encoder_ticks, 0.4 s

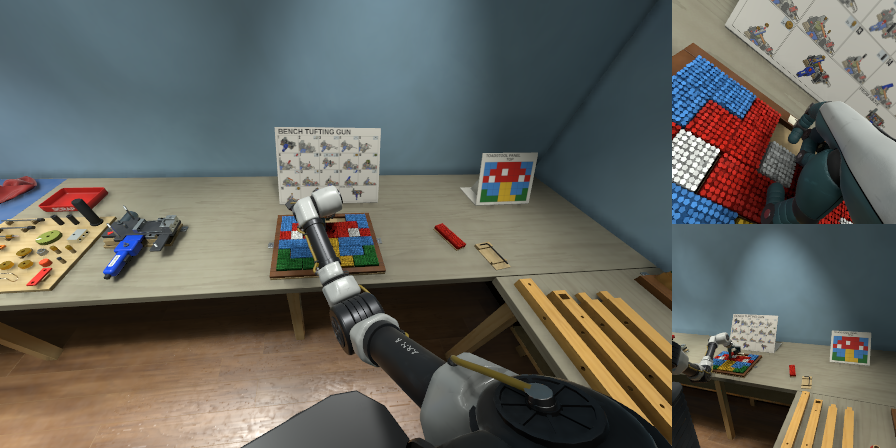R joints 45 0 71 -12 -74 20, 666 -266 30, 0 0 -100, 94 -35 0, 31, tips 17 15 107, 16 77 108, 6 44 74, -10 41 66, -21 40 59. Torso joints 258. Base. Head -26 38. Camera 124 -40 600, 64 -34 -69, -43 -90 5
2557,2050,2851,1907,1207,2276,31,17,15,107,16,77,108,6,44,74,-10,41,66,-21,40,59,258,0,0,2048,1755,2477

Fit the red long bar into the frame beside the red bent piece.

2556,2094,2941,1914,1110,2313,30,17,16,106,16,78,108,6,44,74,-10,40,66,-21,39,59,258,0,0,2048,1755,2477
